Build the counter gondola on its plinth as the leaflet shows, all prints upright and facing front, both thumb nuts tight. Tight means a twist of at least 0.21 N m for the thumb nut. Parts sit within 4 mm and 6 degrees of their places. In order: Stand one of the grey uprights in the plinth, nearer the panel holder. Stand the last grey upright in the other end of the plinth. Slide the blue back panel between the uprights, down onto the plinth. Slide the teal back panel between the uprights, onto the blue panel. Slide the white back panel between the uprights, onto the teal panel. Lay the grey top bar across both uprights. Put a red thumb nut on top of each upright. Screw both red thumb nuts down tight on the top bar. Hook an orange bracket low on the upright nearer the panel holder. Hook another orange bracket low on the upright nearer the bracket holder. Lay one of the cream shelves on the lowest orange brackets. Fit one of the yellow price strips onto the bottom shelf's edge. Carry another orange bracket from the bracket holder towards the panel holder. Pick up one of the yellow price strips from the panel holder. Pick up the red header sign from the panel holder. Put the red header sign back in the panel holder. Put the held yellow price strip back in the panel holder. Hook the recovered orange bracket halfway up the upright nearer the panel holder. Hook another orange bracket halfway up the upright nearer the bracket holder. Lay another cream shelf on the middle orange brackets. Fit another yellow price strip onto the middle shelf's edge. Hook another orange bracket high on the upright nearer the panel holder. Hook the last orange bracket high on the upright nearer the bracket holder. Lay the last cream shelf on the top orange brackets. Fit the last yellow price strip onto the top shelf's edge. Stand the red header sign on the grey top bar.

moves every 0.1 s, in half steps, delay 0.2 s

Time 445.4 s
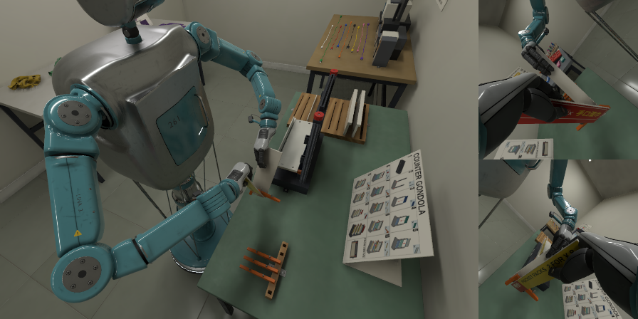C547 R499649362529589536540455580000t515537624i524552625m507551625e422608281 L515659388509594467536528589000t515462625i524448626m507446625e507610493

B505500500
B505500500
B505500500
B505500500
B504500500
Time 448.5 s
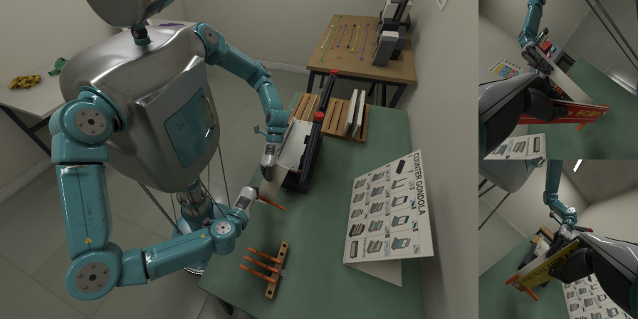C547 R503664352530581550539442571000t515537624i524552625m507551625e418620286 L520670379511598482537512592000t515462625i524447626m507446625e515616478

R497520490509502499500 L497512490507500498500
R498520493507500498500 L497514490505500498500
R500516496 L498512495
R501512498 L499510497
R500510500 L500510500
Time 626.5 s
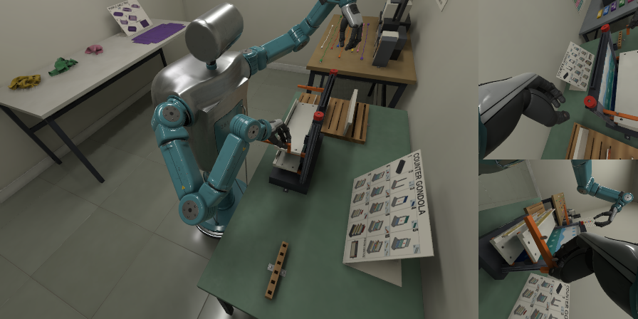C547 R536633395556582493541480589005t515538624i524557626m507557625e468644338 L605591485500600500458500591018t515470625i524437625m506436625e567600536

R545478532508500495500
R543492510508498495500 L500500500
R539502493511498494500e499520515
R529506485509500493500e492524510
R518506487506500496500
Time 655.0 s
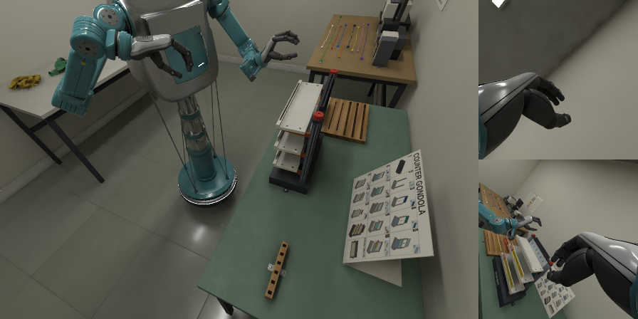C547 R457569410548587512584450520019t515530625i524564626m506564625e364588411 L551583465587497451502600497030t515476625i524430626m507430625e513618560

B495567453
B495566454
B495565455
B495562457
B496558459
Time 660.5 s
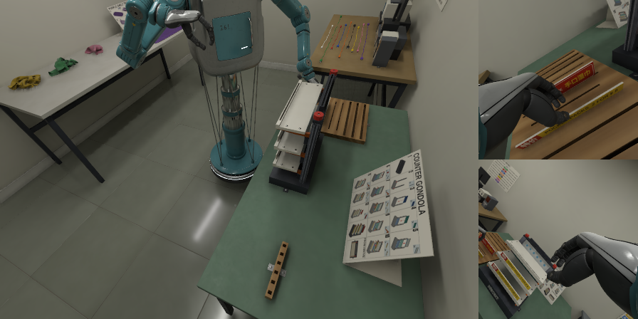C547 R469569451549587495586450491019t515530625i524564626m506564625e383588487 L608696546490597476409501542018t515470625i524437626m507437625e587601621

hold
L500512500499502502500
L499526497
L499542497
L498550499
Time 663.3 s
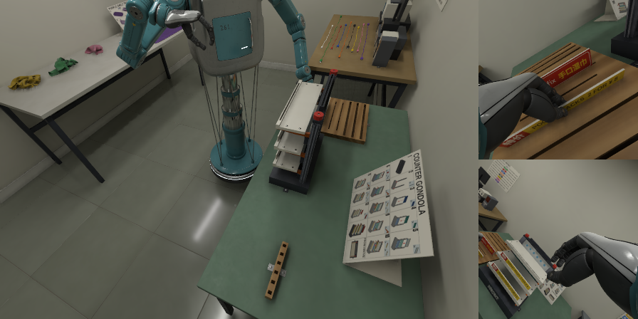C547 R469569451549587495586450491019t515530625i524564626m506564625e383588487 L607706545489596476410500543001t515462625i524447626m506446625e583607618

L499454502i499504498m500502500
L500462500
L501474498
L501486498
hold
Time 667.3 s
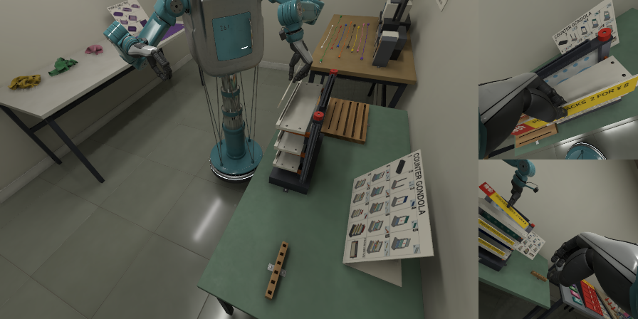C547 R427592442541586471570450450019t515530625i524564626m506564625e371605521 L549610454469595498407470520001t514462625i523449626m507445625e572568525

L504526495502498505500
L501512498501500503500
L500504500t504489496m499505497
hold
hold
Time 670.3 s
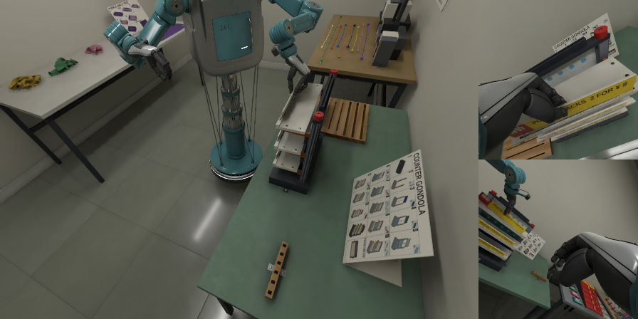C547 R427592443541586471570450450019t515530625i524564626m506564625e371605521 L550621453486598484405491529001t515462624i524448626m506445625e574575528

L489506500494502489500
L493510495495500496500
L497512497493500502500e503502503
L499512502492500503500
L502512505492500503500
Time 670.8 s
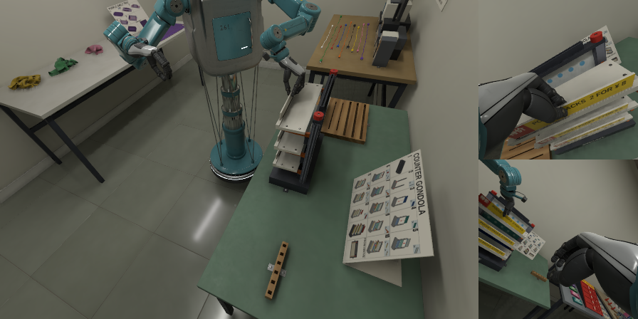C547 R427592443541586471570450450019t515530625i524564626m506564625e371605521 L548624452494597477405501530001t515462624i524448626m506445625e573576528

L502512505494500504500
hold
L502502501497500501500
hold
hold
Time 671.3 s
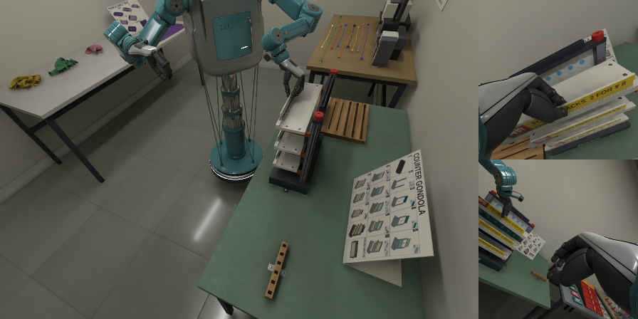C547 R427592443541586471570450450019t515530625i524564626m506564625e372605521 L549625453492596473405500530001t515462624i524448626m506445625e575578530

L498500499501500498500
L498502499501500496500
L496502500500500494500
hold
hold
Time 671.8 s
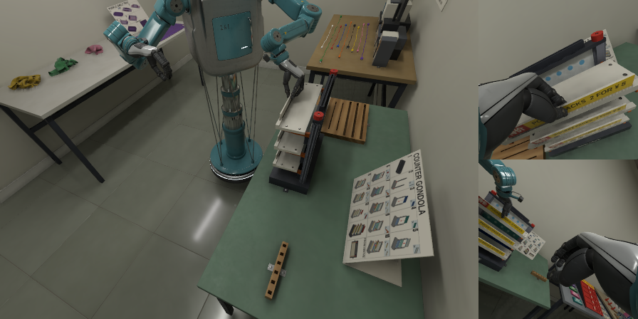C547 R427592443541586471570450450019t515530625i524564626m506564625e372605521 L548626453494596473405502530001t515462624i524448626m506445625e574578529

hold
Lt501495499i500501500m500502499
Lt499500500i500499500m500501500
Lt500501500m500499500
Lt501501500i500498501m500498500
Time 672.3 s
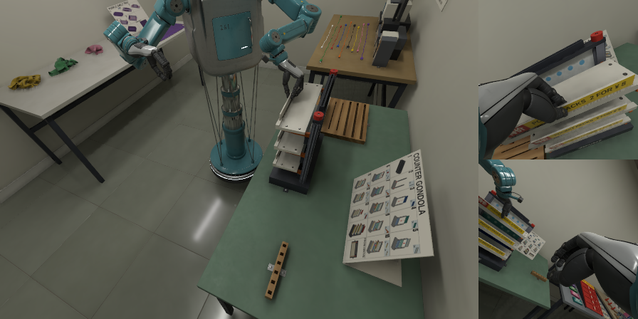C547 R427592443541586471570450450019t515530625i524564626m506564625e372605521 L548626453495596473405503530002t514463625i524448626m506445625e574578529

L500502500t501501500i500496501m500497500
L500502500501500498500t501502500i500495501m500496500
Lt500507500i499489500m500492500
Lt500505499i500490499m500494500
hold
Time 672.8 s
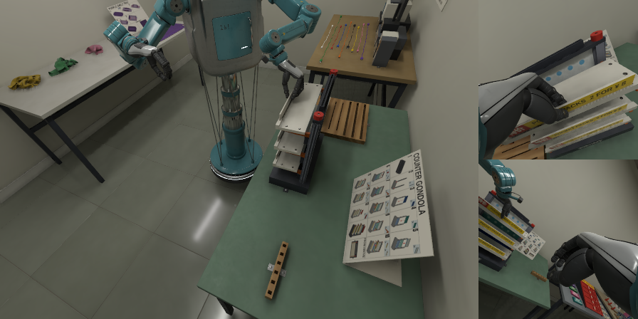C547 R427592443541586471570450450019t515530625i524564626m506564625e372605521 L548626453496596474405504530011t515467625i523443627m506440625e574578529

Li501498499
hold
hold
L500492500t500500501
L500480500
L500464500t500499500
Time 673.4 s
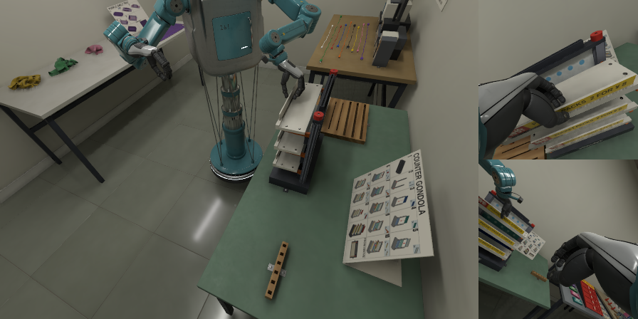C547 R427592443541586471570450450019t515530625i524564626m506564625e372605521 L548625453496596474405504530019t515470624i524436626m506436625e574578529

L501452503
L507448515500500504500
L515456534501502509500e540480519
L525468557502504511500e559486537
L539476577502504516500
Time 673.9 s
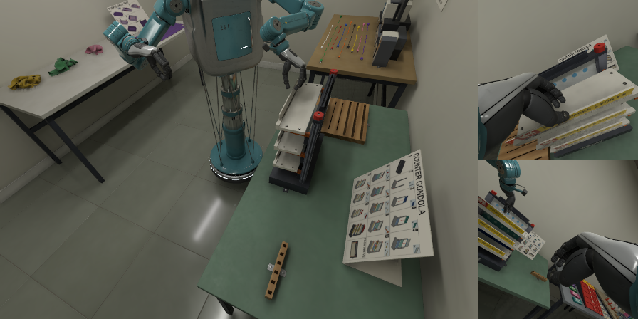C547 R427592442541586471570450450019t515530625i524564626m506564625e372605521 L549614457492596474405501530018t515469624i524436626m506436625e578573530

L554488589504504519500
L564504591502504518500
L570524585502506518500
L575538578501506515500e568506618
L575548572499504513500e555500619
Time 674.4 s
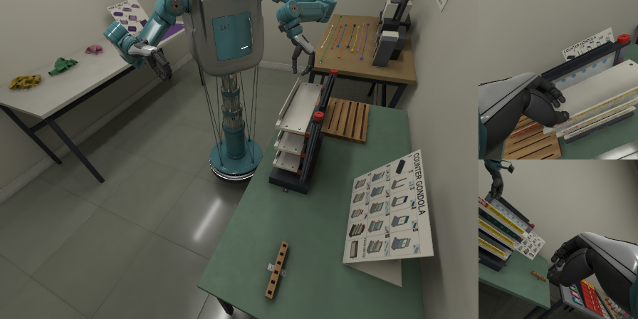C547 R427592443541586471570449450019t515530625i524564626m506564625e372605521 L563613479477594475407486534018t515469624i524436626m506436625e599575553

L576554565498504512500e542498619
L575558561498504510500
L576564559499504508500
L574566554497504507500
L573570551496504505500
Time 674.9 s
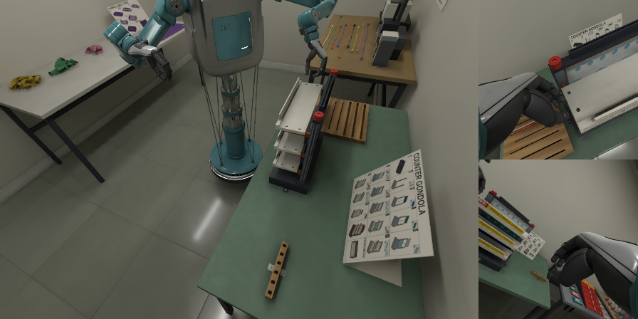C547 R427592443541586471570449450019t515530625i524564626m506564625e371605521 L584629498466590474411477539018t515469624i524436626m506436625e609574584

L573574549495502502500
L571576549495502502500
L568576547495502502500
L566578545493502502500
L565580544492500499500
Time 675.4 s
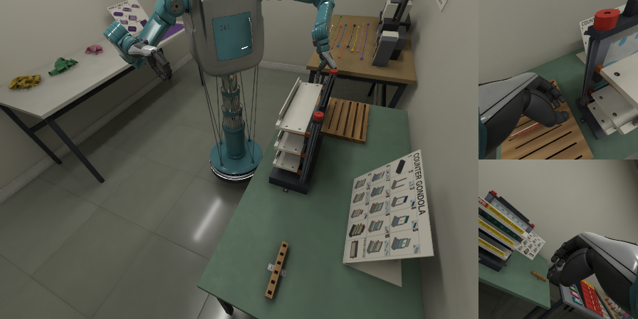C547 R427592443541586471570450450019t515530625i524564626m506564625e371605521 L601647510463588472412476542018t515469624i524436626m506436625e609572601

L562580545493500497500
L560582544491500495500
L558584544490500492500
L550586543489498489500
L542584542488498487500
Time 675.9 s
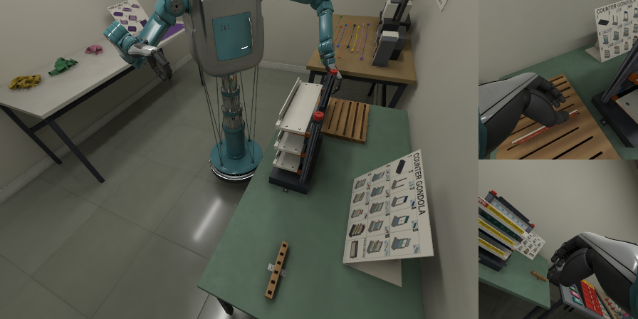C547 R427592443541586471570450450019t515530625i524564626m506564625e371605521 L618671523466587464412484545018t515469624i524436626m506436625e607577605

L531576537488496487500
L519564533489496485500
L513548527490496486500
L510530519494496489500
L505516510496496494500
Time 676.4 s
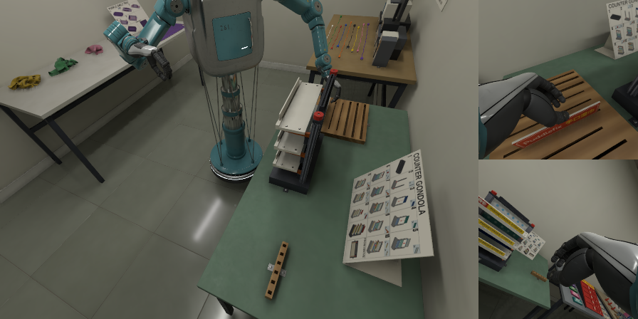C547 R427592443541586471570450450019t515530625i524564626m506564625e371605521 L625688532477587456410498543018t515469624i524436626m506436625e597595611

L501506503497498497500
hold
hold
hold
hold
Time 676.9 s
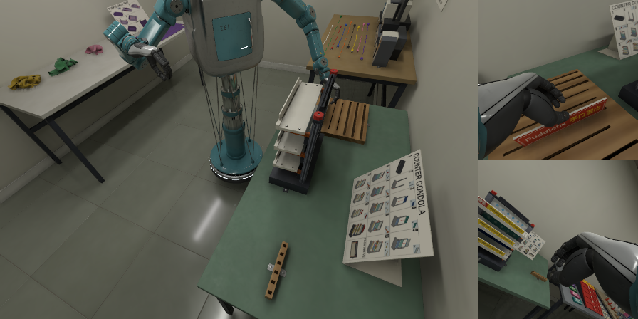C547 R427592443541586471570450450019t515530625i524564626m506564625e371605521 L626690533479586454409501542018t515469624i524436626m506436625e593599613

L501512498
L501526498
L499540497
L501548498
L500542500
L500526500
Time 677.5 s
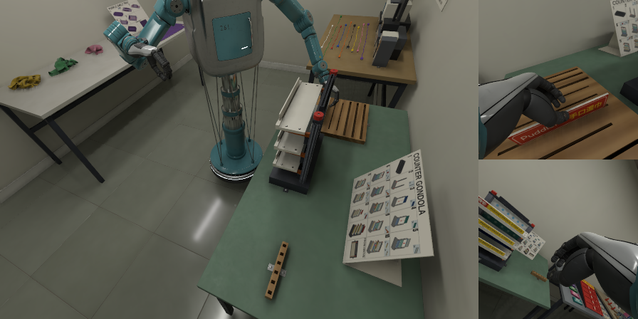C547 R427592443541586471570450450019t515530625i524564626m506564625e371605521 L626699532479586454409501542018t515469624i524436626m506436625e588607610

L500512500
hold
hold
L500500500502500501500
hold
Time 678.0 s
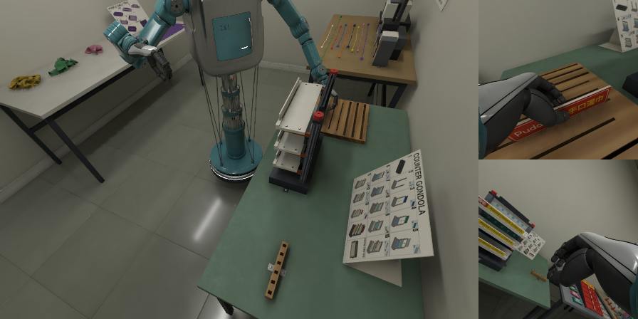C547 R427592443541586471570450450019t515530625i524564626m506564625e371605521 L626701532479586454409501542018t515469624i524436626m506436625e585610607

hold
Lt500498500i500503500m500503500
Lt500496500i500505500m500505500
Li500506500m500505500
Lt500496500i500506500m500505500
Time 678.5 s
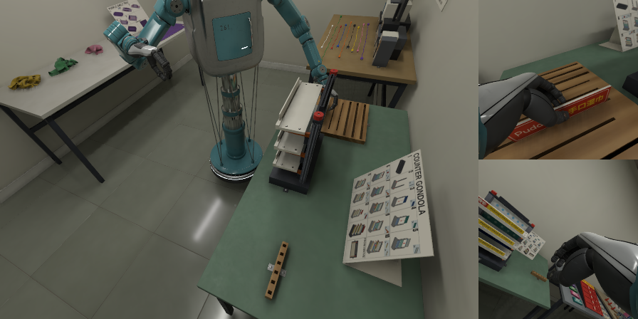C547 R427592443541586471570450450019t515530625i524564626m506564625e371605521 L626701532479587455409500542012t515467624i524440626m506440625e586610607

Lt500496500i500506500m500505500
Lt500496500i500506500m500505500
Lt500496500i500505499m500506499
Lt500499499i499502499m500501499
Lt501494498i499503499m500501499
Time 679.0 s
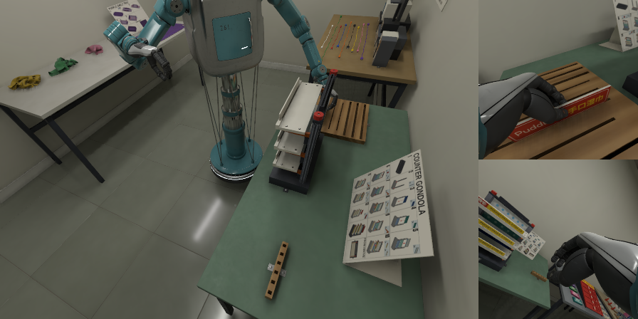C547 R427592443541586471570450450019t515530625i524564626m506564625e371605521 L626701532479587455409500542002t515464625i524447626m506446626e586610607

Lt501490496i498504498m500502498
Lt501491497
Li499505498m499504498
L500498500
L500490500
L500480500t501492498
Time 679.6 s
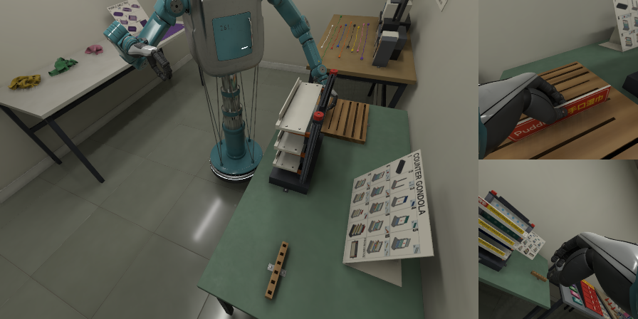C547 R427592443541586471570450450019t515530625i524564626m506564625e371605521 L626701532479587455409500542001t515462624i524447626m506446625e586610607

L502466501
L500454500e534454517
L500452500e535450515
L500458500e530456511
L500470500e521470508
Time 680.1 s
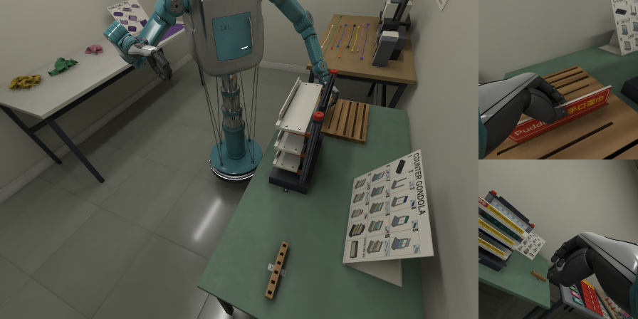C547 R427592443541586471570450450019t515530625i524564626m506564625e371605521 L626692532479587455409500542001t515462624i524447625m506446625e592600611

L500482500e511482504
Le503492503
L500498500
hold
hold
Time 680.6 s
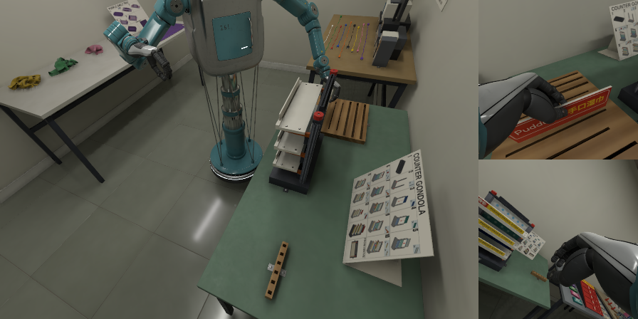C547 R427592443541586471570450450019t515530625i524564626m506564625e371605521 L626687532479587455409500542001t515462624i524447625m506446625e595596613

L501490492
L503478480
L507458460503500499500
L508440445504498500500
L510426435504498500500
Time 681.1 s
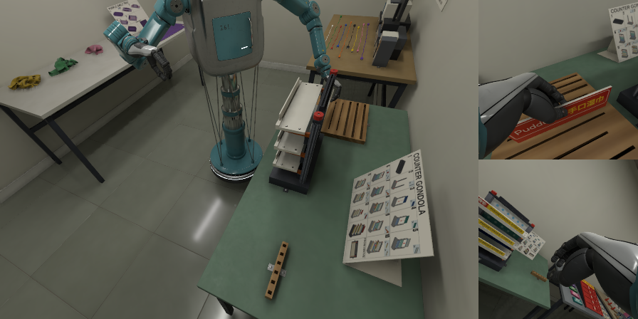C547 R427592443541586471570450450019t515530625i524564626m506564625e371605521 L626683528479587455409500542001t515462624i524447625m506446625e599592610

L505420431505498498500
L499418429507498498500t501491497m500503499
L493416429506498500500
L488416429506498502500
L484416430506498502500e511478459
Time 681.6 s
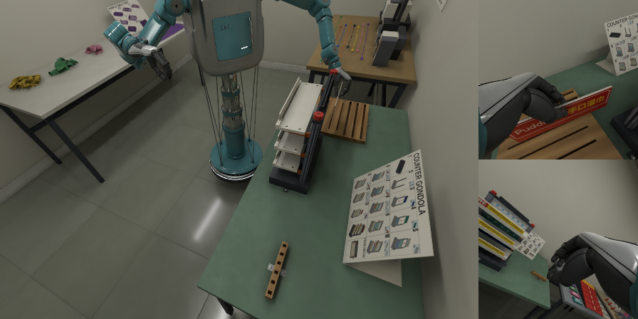C547 R427592443541586471570450450019t515530625i524564626m506564625e371605521 L627662509481589459408499540001t515462624i524447625m506446625e606581601

L480416428506498502500e509480459
L478416429506498502500
L475416431506498502500
L473416432504498501500
L470416433504498501500
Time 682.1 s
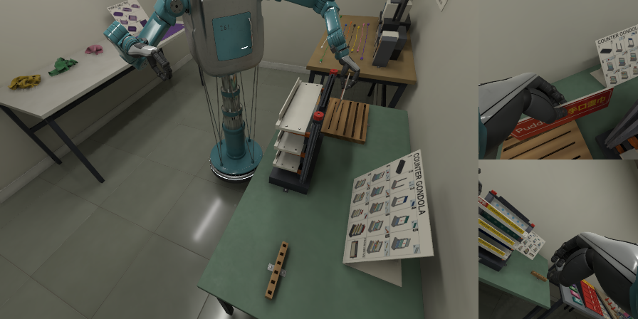C547 R427592443541586471570450450019t515530625i524564626m506564625e371605521 L622637489480591464408495538001t515462624i524447625m506446625e608576589

L468418432505498504500
L466418431505498504500
L463420434506498502500e488478425
L460420436506498502500e483472421
L458420435505498504500e478470419
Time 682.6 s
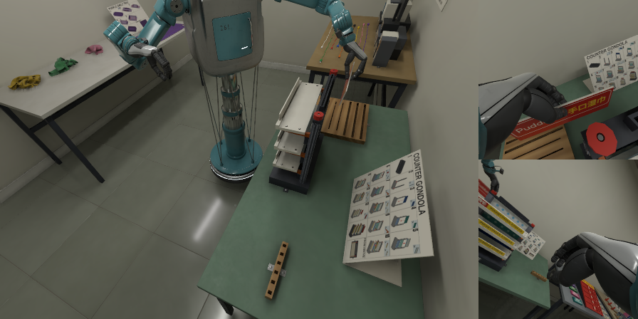C547 R427592443541586471570450450019t515530625i524564626m506564625e371605521 L614617473478592467407491536001t515462624i524447625m506446625e607573571

L457422434504498506500
L454424435504498506500
L450424436504500506500
L445428436502500505500
L443432437502500505500
